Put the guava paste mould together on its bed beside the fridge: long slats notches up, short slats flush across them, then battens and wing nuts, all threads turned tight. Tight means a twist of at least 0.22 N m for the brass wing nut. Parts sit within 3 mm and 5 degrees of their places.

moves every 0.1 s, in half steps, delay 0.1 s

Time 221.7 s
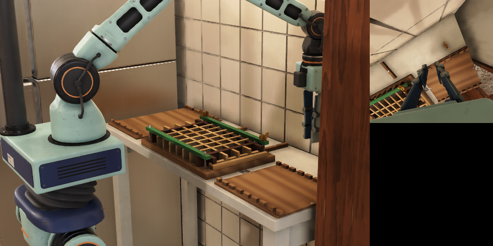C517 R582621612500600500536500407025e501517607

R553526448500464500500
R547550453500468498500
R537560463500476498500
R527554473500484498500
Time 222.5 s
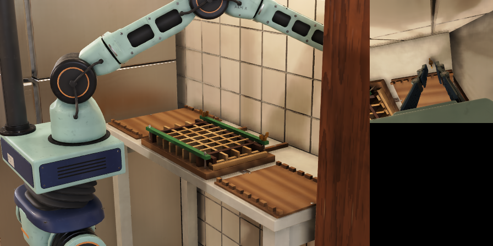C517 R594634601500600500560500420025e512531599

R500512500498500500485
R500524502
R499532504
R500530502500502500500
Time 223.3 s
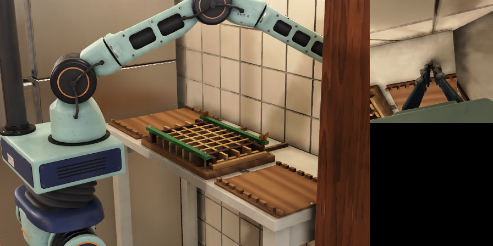C517 R594641601500600499560500420010e514535600

hold
R500504500500500500495
R500504500500500500495
R500504500500500500495
hold
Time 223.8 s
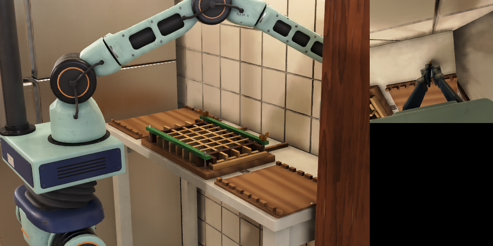C517 R594642601500600499560500420004e514534600

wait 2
R500502500
R500498500
R500490500
R500478500
R494460501500498500500
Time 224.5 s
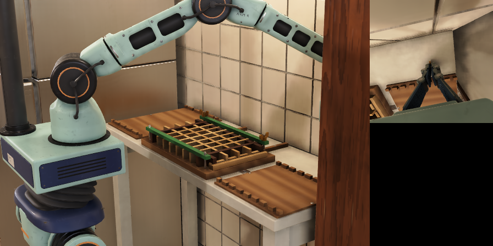C517 R594640601500600499560500420003e513533600

R483438502500492500500
R472420506500488500500
R459412507500484500500
R447428508500478502500
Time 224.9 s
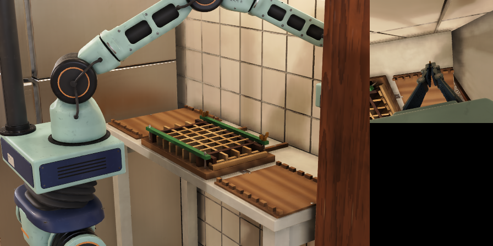C517 R588624602501600500566499425003e506521600

R434458512500470502500
R425484514500466502500
R421496515500464502500
R418498516500462502500
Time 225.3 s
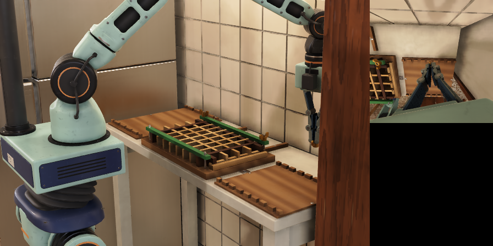C517 R572618605500600500582500443003e494507599

R419500514500464502500
R417500514500464502500
R417500512500464502500
R419500514500464502500
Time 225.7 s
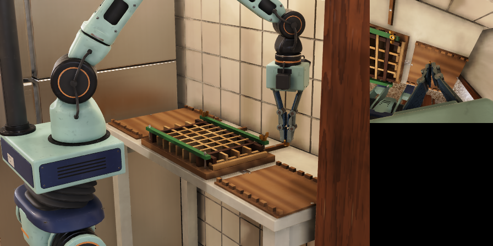C517 R557618607500600499593500464003e482498597

R417500514500464502500
R419500514500464502500
R417500514502464502500
R417500514502464502500
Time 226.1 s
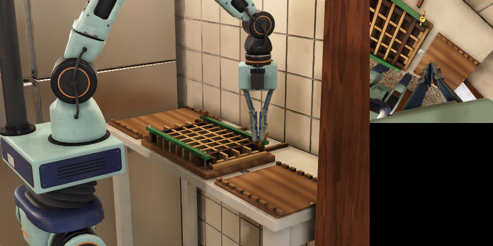C517 R539618611500600500600500491003e470491596

R419500514500464502500
R419502514500464502500
R419506514500464502500
R426512512500466502500
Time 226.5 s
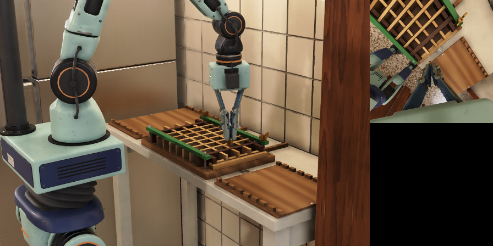C517 R521618614500600500598500518003e459487595

R438518511500472502500
R459518507502464502500
R483508504502442502500
R496502499500426500500
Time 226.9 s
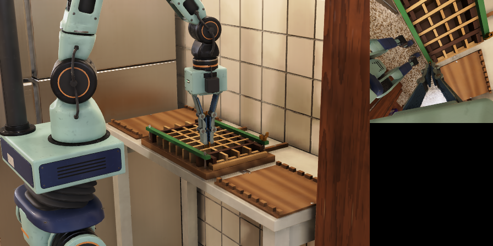C517 R509622616499600500589501545003e455486595

R500500500500422500500
R500500500500420502500
R502500500500420502500
R502500500500438500500
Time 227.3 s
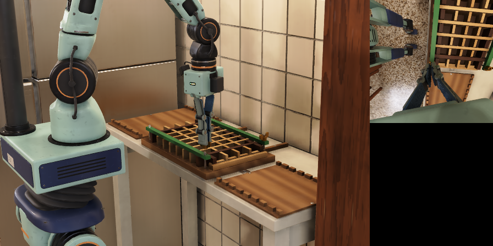C517 R509622616499600500549501587003e456486594

R500500500500470500500
hold
hold
R498506500500502498500
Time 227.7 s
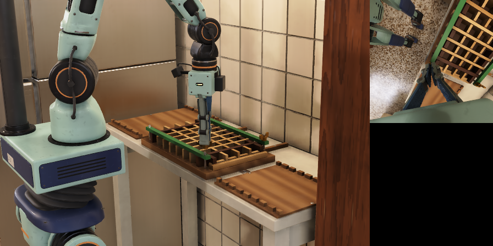C517 R509622616498600500530501596003e456486594

R498510500
R498510502
R500508502
R500508500
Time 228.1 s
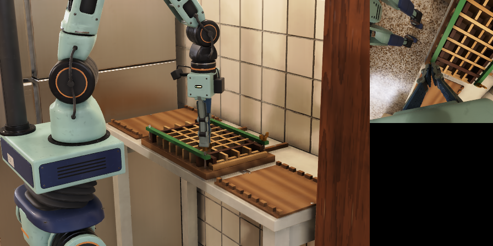C517 R509624616499600500530500595003e457486594

R500508500
R500508500
R500506500
hold
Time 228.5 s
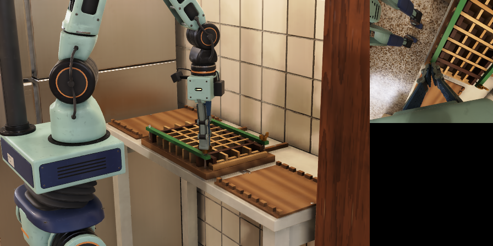C517 R509625616499600500530500595004e458487594

R500502500
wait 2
R500502500500544500500
R500502500502588500500
R500502500502604500500
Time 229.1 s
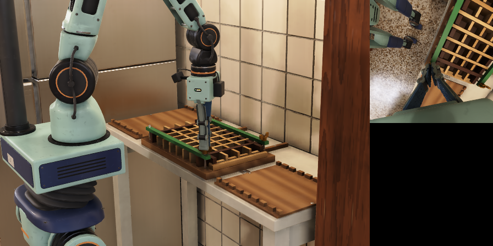C517 R509625616499600500550500587003e458487595

R500502500500606500500
R500502500500608500500
R500502500500608500500
R500502500502606500500
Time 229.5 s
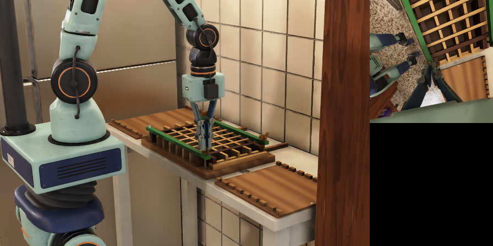C517 R509625616500600500597500526003e457487596

R500502500502606500500
R500502500500608500500
R500502500500606500500
R500502500502606500500
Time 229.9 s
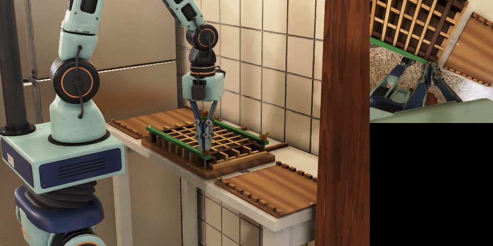C517 R509625616500600500587500450003e456487598

R500502500502606500500
R500502500502604500500
R500502500502604500500
R500502500502606500500
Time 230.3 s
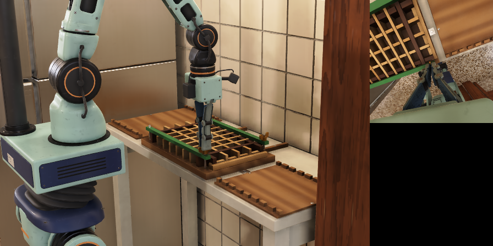C517 R509625616500600500517500401003e456487600

R500502500500606500500
R500502502500606500500
R500502502502608500500
R500502502502606500500
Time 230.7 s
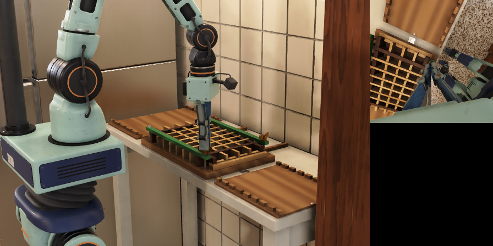C517 R509625616500600500442500419003e455487602

R500502502500606500500
R500502502500606502500
R500502502502606500500
R498502502502606500500
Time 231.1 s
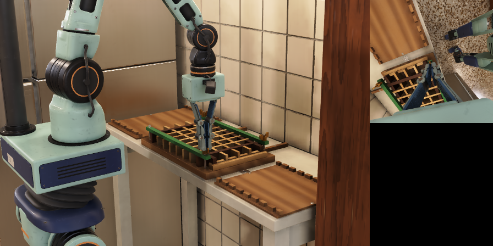C517 R509625616500600499401500484003e455487604

R498502502502606500500
R500502502502604500500
R498502502500606500500
R500502502500606500500e495504521
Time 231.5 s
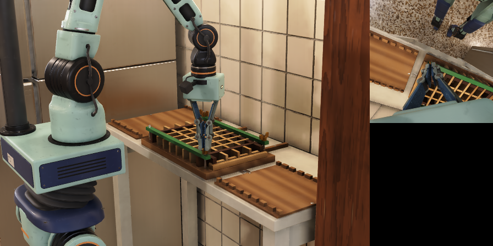C517 R509625616500600499414500550003e454487607

R498502502502598500500
R498502502502562500500
hold
hold
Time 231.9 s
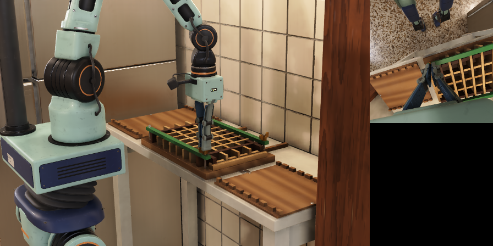C517 R509625616499600500454500589003e453488609

R500502502500500500500
hold
R500502502500500500540
R498502502500500500540
R498502502500500500540
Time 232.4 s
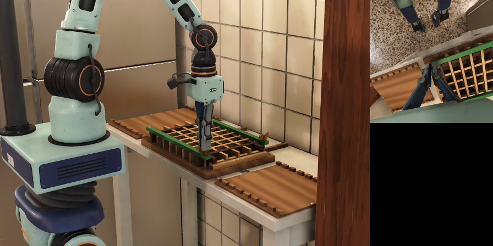C517 R509625616499600500455500589006e453488609

R500502500500500500536
hold
hold
R500500500500492500500
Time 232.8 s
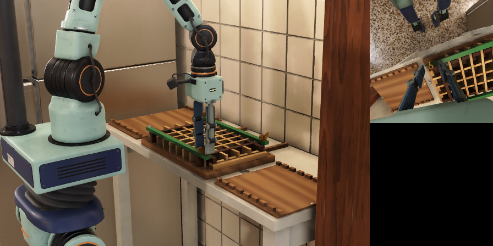C517 R509626616499600500455500589047e453488609

R500500500500452500500
R500500500500412500500
R500500500500394500500
R500498500500388500500
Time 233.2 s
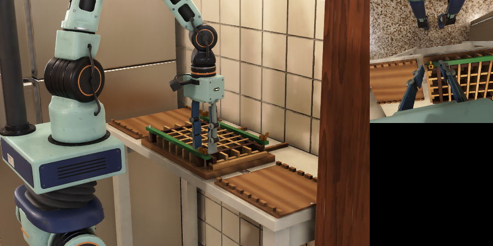C517 R509626616499600499421500561047e454487607

R500498500500388500500
R500500500500388500500
R500500498500388500500
R500500498500390500500
